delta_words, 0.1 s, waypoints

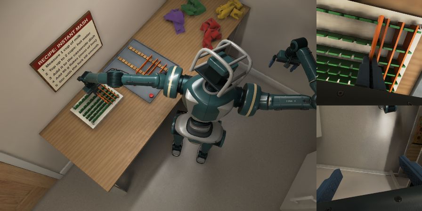R 672 1218 769, 0 100 0, -96 0 27, 110. L -475 1478 752, 0 100 0, 64 0 77, 3. Base. Camera 2379, -3 91 40, 100 3 0

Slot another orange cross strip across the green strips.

R right 0 L left 5 down 7 near 5 ccw 1 close 3 B500500500
